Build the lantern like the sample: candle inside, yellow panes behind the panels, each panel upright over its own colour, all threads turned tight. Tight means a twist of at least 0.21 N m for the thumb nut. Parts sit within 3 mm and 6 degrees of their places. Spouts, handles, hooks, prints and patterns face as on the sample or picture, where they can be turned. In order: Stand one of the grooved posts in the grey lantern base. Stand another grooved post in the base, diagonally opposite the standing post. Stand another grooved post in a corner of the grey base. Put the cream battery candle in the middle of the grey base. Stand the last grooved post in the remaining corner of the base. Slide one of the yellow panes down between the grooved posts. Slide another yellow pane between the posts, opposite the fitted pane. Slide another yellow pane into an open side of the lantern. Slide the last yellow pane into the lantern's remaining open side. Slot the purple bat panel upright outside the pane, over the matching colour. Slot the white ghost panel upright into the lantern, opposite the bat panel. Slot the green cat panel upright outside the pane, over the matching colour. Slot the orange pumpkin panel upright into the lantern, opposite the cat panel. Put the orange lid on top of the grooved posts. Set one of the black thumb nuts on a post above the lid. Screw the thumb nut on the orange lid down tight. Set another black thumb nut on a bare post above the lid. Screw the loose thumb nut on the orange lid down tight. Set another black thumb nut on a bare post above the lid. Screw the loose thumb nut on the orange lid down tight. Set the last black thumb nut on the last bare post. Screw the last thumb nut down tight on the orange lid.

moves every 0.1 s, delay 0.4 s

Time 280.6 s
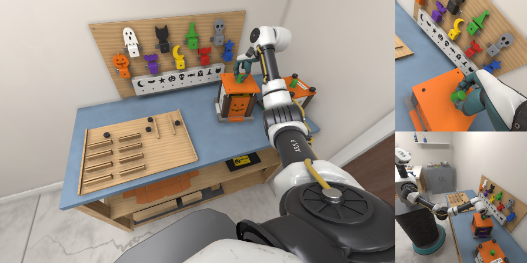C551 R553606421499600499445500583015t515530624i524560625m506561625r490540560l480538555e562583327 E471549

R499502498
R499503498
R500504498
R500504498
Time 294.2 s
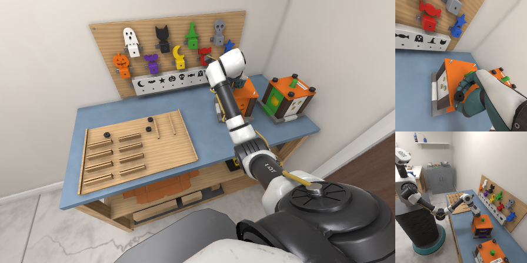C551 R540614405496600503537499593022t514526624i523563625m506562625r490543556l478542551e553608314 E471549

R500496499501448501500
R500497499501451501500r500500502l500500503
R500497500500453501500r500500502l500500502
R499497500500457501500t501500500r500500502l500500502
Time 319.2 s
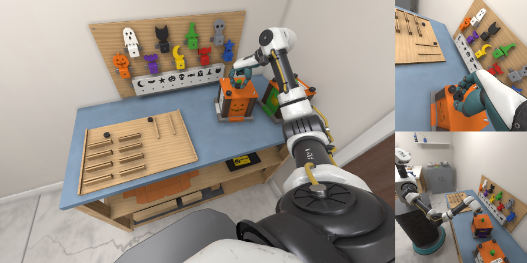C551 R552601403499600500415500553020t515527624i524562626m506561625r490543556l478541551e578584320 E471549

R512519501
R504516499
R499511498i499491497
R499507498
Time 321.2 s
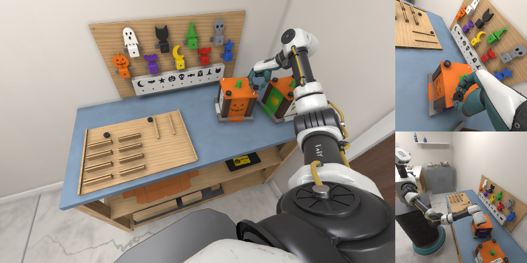C551 R569608407500600500417500555020t515527624i524562625m506561625r490543556l478541551e581580319 E471549

R500502498499500501500t503514496i498491497
R500502498
R499502498
R499503498
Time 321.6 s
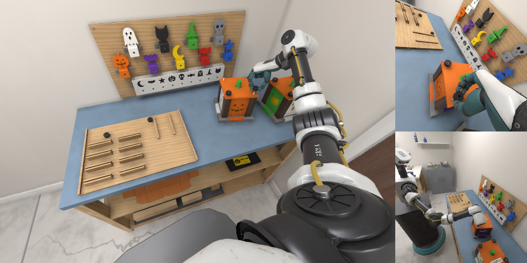C551 R569609407498600499417499555020t515527624i524562625m506561625r490543556l478541551e581580320 E471549

R500503498
R500504497
R499504497
R499503498
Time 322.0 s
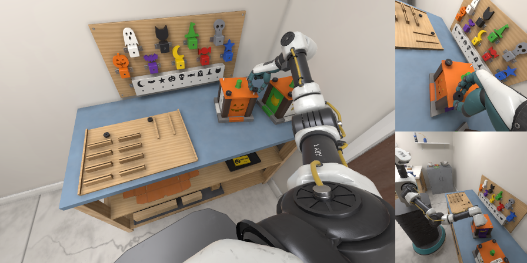C551 R569611407498600498417499555020t516527624i524562625m506561625r490543556l478541551e580580320 E471549

R499502498
hold
R499499497
hold
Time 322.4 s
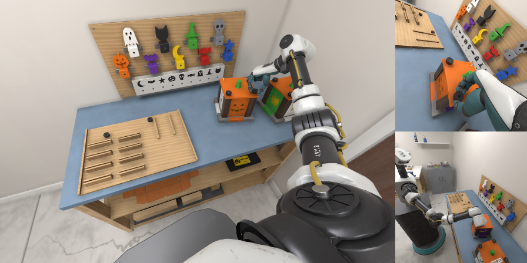C551 R569614407498600498417499555019t515527624i524562625m506561625r490543556l478541551e580581319 E471549

R499499497500503500500
R500499497500516500500
R500499497500528500500
R500499497500536500500
R500499498500540500500
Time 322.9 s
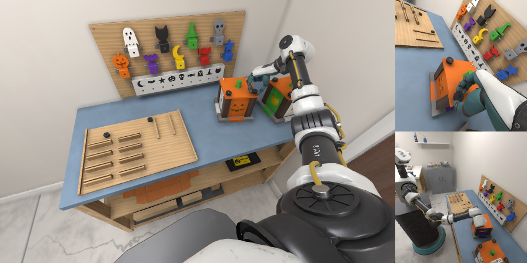C551 R570614407498600498418499557019t515527624i524561625m506561625r490543556l478541551e580581319 E471549

R499499497500542500500
R499499497500542500500
R499499498500543500500
R499499498500546500500
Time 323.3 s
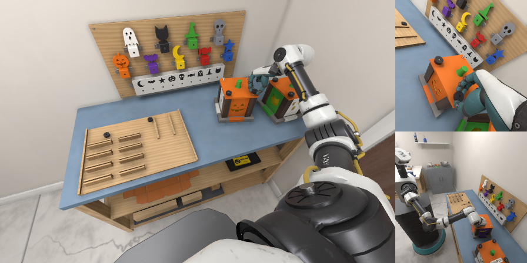C551 R570614407498600499452500588019t515527624i524562625m506562625r490543556l478541551e591584309 E471549

R499499497500540500500
R498499497500523500500
hold
hold
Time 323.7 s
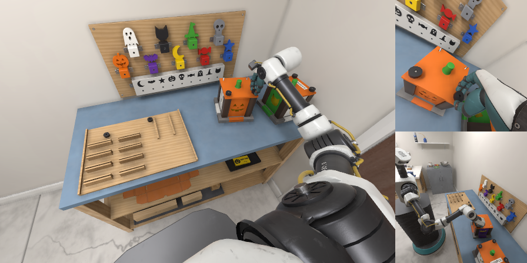C551 R570614407497600501512500599019t515527624i524562625m506562625r490543556l478541551e586592308 E471549

R500498498500500500500
hold
hold
R499498498
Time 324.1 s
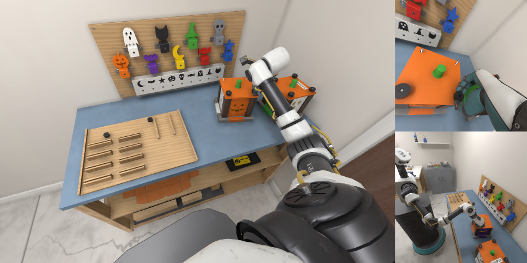C551 R570614407498600502532499595019t515528624i524562625m506562625r490543556l478541551e581596309 E471549

hold
Ri498489496
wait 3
R499498498500495500500t502507499i499495499m500497499
R499499498500488500500t500499500i500500501m500499500
R499499498500478500500t500498500i500502500m500502500
R498499498500469500500t499496500i500504500m500504500
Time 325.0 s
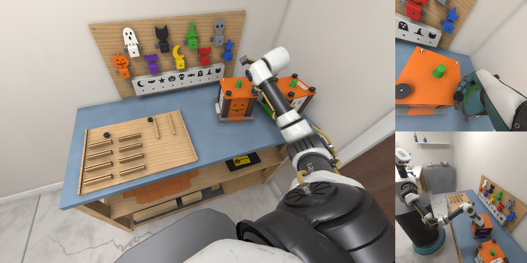C551 R570614407498600502532499595019t515528624i524562625m506562625r490543556l478541551e581596309 E471549

R499499498500465500500t499494500i500508499m500509500r500499502l500499501
R499498499500467500500t500497500i499507499m500509500r500496504l501497503
R499497499501479501500i499504500r500499505l501498505
R499497499501491501500m500501500r500499503
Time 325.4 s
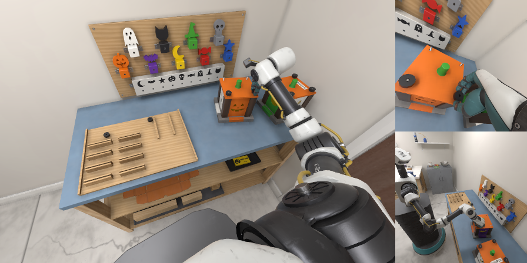C551 R570614407498600500503500600025t515525624i525565626m506564625r490543556l478541551e589590307 E471549

Rr500501504l500500502
Rr500501503l500500502
Rr500500503
Rl500500502
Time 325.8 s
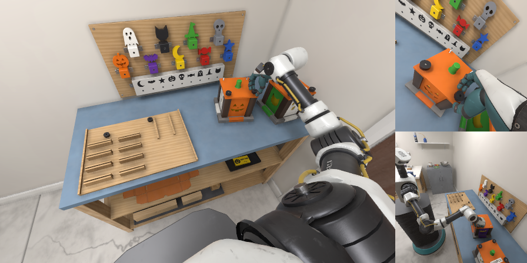C551 R570614407497600500472499596035t515522624i524572625m506573625r490541561l479539555e593585306 E471549

hold
R500499499r500499501l500500502
Rr500499501
Rr500499501
Rr500500501
hold
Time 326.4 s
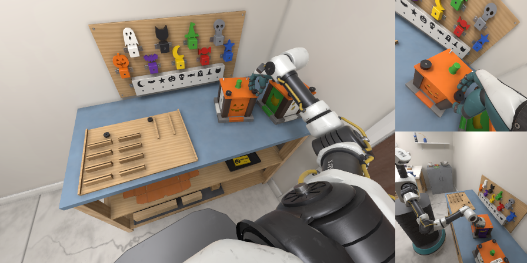C551 R570614407497600500472499596035t515522624i524572626m506572625r490541564l478539558e593585306 E471549

R499498499l501500497
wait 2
Rl500499498
hold
Rl500499498
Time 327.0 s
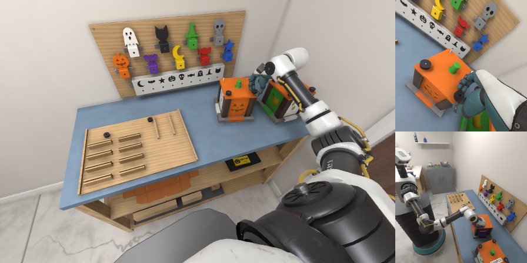C551 R570614407497600500472499596035t515522624i524572626m506572625r490540566l479539557e593585307 E471549

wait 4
R499498503500500498500
R496499507500500497500
R489499506
R485499504500500499500
R485499507
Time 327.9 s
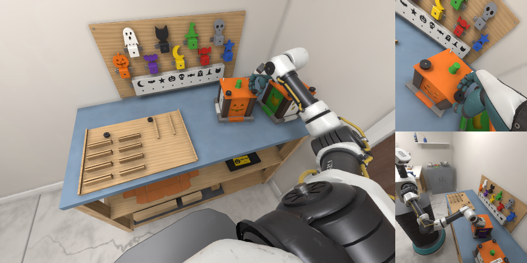C551 R570614407497600500472499596035t515522624i524572626m506572625r490540566l479538555e592586308 E471549

R488499512
R495499515
R502499516
R510499513
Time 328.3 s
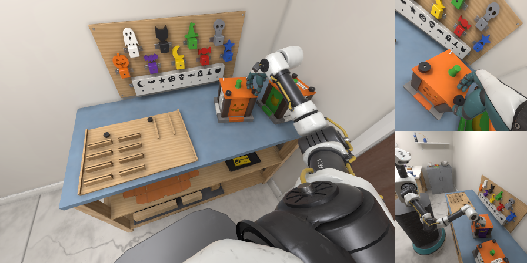C551 R566614410500600500472500596041t514516625i524572626m506572625r490540566l479538555e583591312 E471549

R515499507
R519499499
R518499492
R513499485
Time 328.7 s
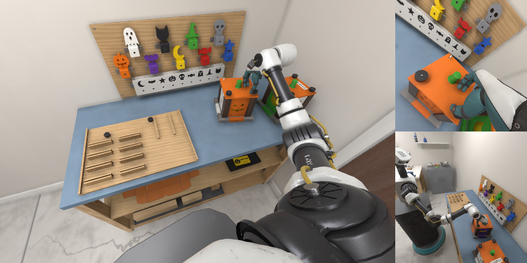C551 R565614416499600499472500596039t522518625i524572626m506572625r490540566l479538555e576591318 E471549

R507499481
R497499481
R490499484
R484499490
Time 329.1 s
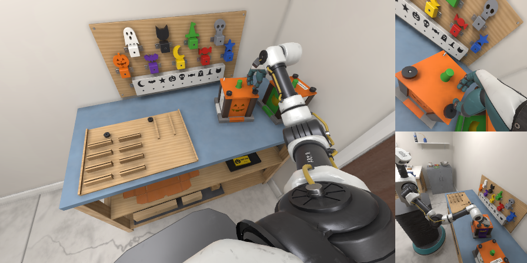C551 R571614415500600500472500596026t516531623i524572626m506572625r490540566l479538555e581588315 E471549

R482499496
R482499503
R486499509
R491499514
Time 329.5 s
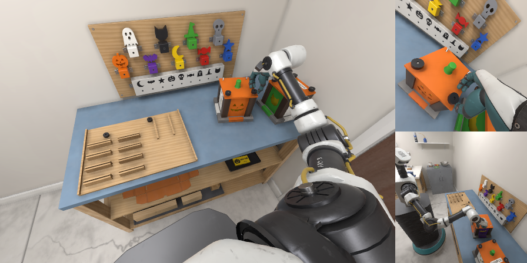C551 R570614410500600500472500596035t511522624i524572626m506572625r490540566l479538555e586588310 E471549

R498499517
R506499515
R513499509
R518498502
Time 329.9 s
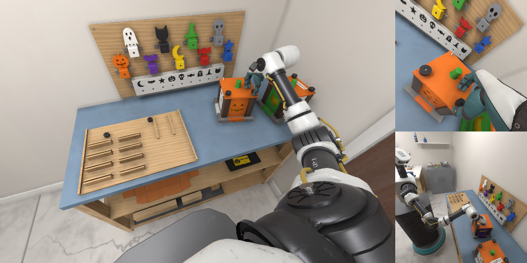C551 R565614412500600500472500596043t516514625i524572626m506572625r490540566l479538555e579591315 E471549

R519498495
R516499488
R510499483
R501499481
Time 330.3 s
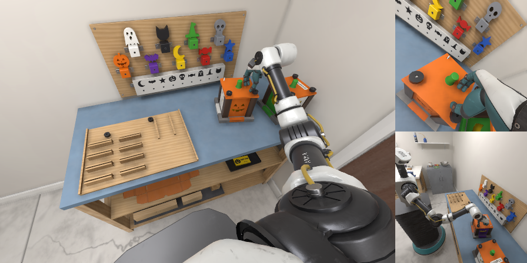C551 R567614417499600500472500596032t521525624i524572626m506572625r490540566l479538555e577590317 E471549

R493499482
R486499487
R482499493
R481499500
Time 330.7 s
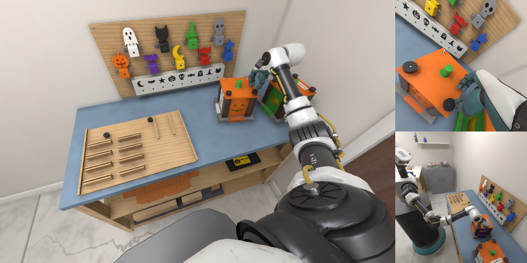C551 R572614413500600500472500596028t514528623i524572626m506572625r490540566l479538555e585588312 E471549

R483499507
R489499513
R496499516
R504499515
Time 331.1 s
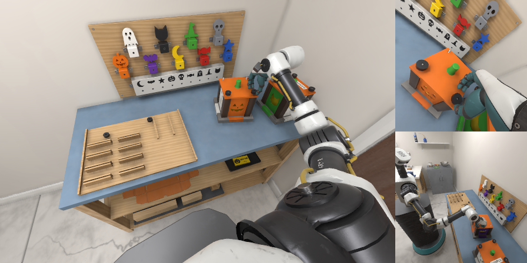C551 R568614409500600500472500596039t511517624i524572626m506572625r490540566l479538555e585590311 E471549

R511499512
R517498505
R519498498t493501500
R517498490
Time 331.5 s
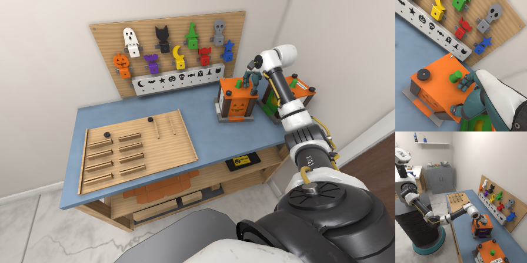C551 R565614414500600499472500596040t520517625i524572626m506572625r490540566l479538555e577591317 E471549

R512499485
R504499482
R496499481
R489499484
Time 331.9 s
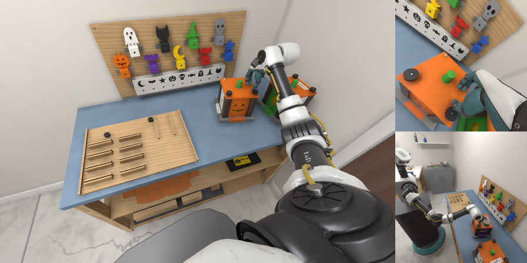C551 R570614416500600500472500596027t518529623i524572626m506572625r490540566l479538555e579589316 E471549

R484499490
R481499498
R482499505
R487499511
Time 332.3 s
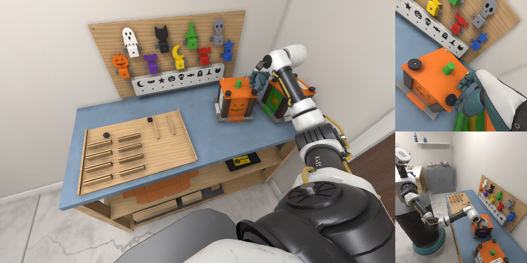C551 R571614410500600500472500596032t511524624i524572626m506572625r490540566l479538555e587588310 E471549

R493499515
R500499516
R508499514
R514498508
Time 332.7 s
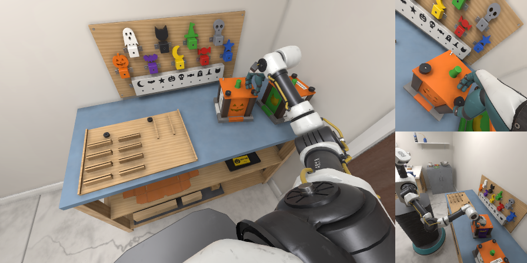C551 R565614411500600500472500596043t514514625i524572626m506572625r490540566l479538555e581591313 E471549

R519498502
R518498494
R515499487
R507499482
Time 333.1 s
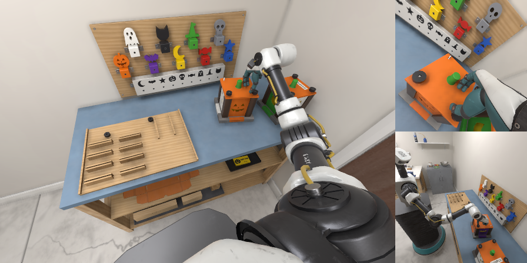C551 R566615416499600499472500596035t522522624i524572626m506572625r490540566l479538555e576590318 E471549

R500499480
R496499480500500500500
R496499482
R494499487
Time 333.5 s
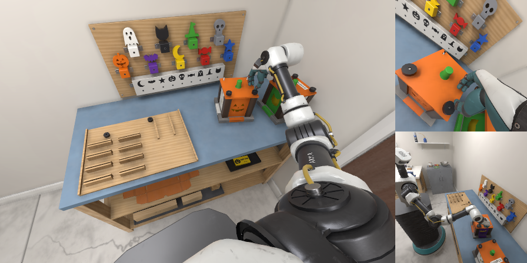C551 R572614414500600500472500596028t514529623i524572626m506572625r490540566l479538555e583588313 E471549

R494499493500497500500
R495500497500484500500
R498500498500469500500
R501498499500461500500
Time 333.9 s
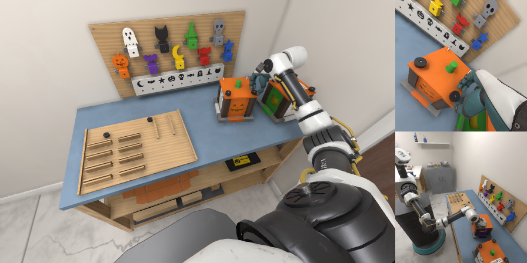C551 R571615408500600500472500596034t514523624i524572626m506572625r490540566l479538555e592586307 E471549

R500497499500460500500
R499498499500461500500
R498498498500468500500
R497498498500483500500
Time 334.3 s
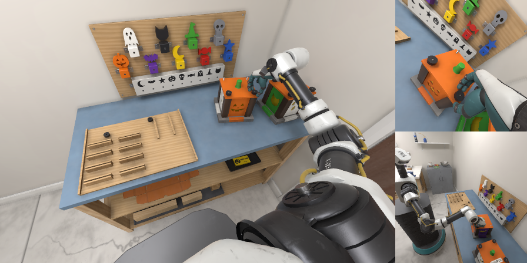C551 R570615407501600500445500584034t515523624i524572626m506572625r490540566l479538555e589584311 E471549

hold
hold
hold
hold
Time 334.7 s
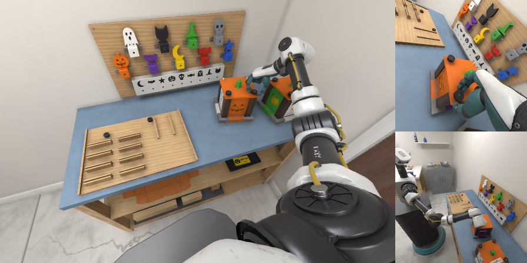C551 R570615407500600500412500548034t515523624i524572626m506572625r490540566l479538555e578580321 E471549

Rt500504500i500495500m500496500l500501505
R499498498501503500500m500495500
R500498497501509500500t500504500i500494500m500495500
R501498497500515500500t500499500i500494500m500495500
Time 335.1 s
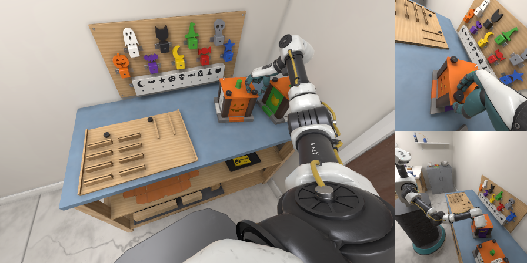C551 R570615407500600500412500547034t515523624i524572626m506572625r490540566l479538555e577580322 E471549

R501497498500526500500i500494500m500495500
R499498498500536500500i500499499m500495500
R499498497500540500500t501508499i499496499m500497499r500500499
R500498498500541500500t502517496i498492497m500493497r500500497l501501498
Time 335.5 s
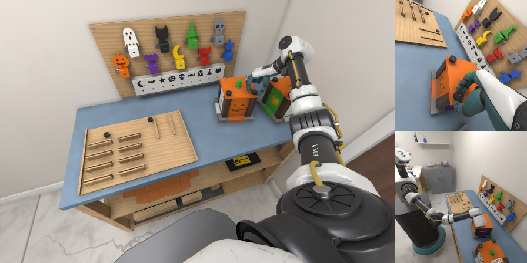C551 R570615407500600500416500554025t515526624i524566626m506566625r490540566l479539559e582582318 E471549

R501498499500541500500t502524492i498487496m499489494
R501498499501545500500t502521493r500500497l501500497
R501498499501550499500t502521493i498487496m499488495r500500497l500500497
R501498499500553499500t502521493r500500497
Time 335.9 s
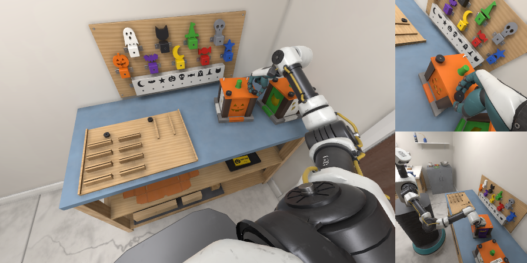C551 R570615406500600499452501588022t515528624i524563626m506565626r490540566l479539559e592585308 E471549

R501498499500554500500i497487496r500500497l500500498
R501498499500555499500r500500497l501501498
R501498498500555499500
R501497497499554499500t507522493r500501498l500501498
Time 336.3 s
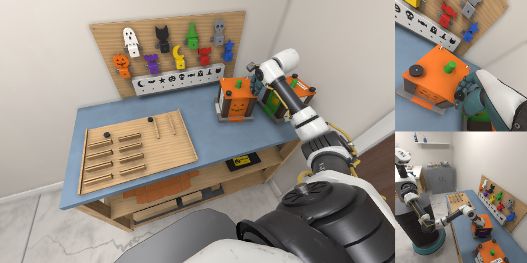C551 R570615407500600500516500599018t515529624i524562625m505564625r490540561l479539556e581596309 E471549

R502497497499552499500
R501497497499548499500t511522493r499501498l500501498
R500497497500542499500
R501497496500536499500
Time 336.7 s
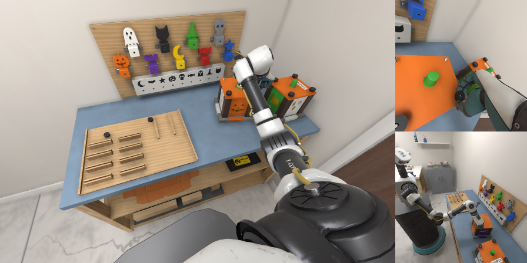C551 R570615407499600500581501559018t509529623i524561625m506564625r491540558l479540553e556599320 E471549

R501497495499525499500t511521493m500486495r500502499l500501500
R500497494
R500497495500503500500
Rt512521493m498484494
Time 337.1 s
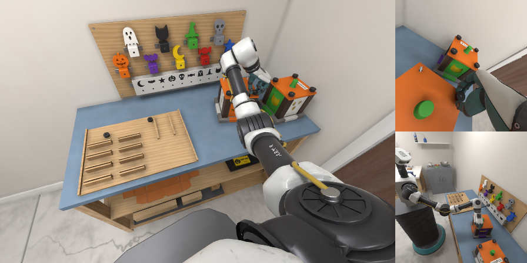C551 R570615407499600500600501499017t511530623i524559625m506566626r490541556l479541551e541586329 E471549

hold
R499498497500500500500
Rt513522492m499484493
hold
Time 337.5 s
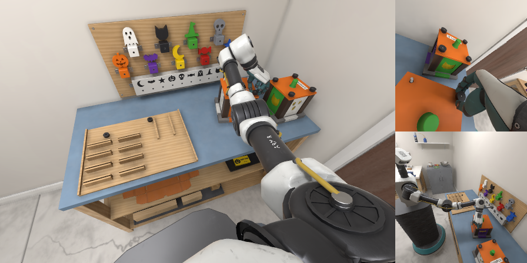C551 R570615406500600500599500484017t511530623i524559625m507566626r490543556l478542551e539582331 E471549

hold
Rt512520493
R500497496500496501500t506510497i499496498m499492497
R500498496500489501500t499500500i500501500m499500500
R500498496500481500500t499497500i500502500m500502500
